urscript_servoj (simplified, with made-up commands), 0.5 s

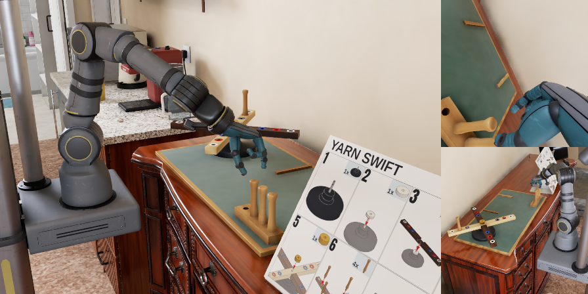R joints 17 7 -44 107 55 42 -101, 373 -349 151, 11 -32 -94, 99 4 10, 24, tips 12 14 105, 13 65 105, 5 37 62. Torso joints 592. Base. Camera -118 -1275 565, 38 86 -33, 91 -41 -2
servoj([0.3007, 0.1283, -0.7631, 1.8749, 0.9524, 0.7310, -1.7675])
rq_move(180)
set_thumb([0.012, 0.014, 0.105])
set_index([0.013, 0.065, 0.105])
set_middle([0.005, 0.037, 0.062])
set_torso([0.592])
set_base([0.000, 0.000, 0.0000])

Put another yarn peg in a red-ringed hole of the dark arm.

servoj([0.3034, 0.1341, -0.7585, 1.8850, 0.9696, 0.7190, -1.7854])
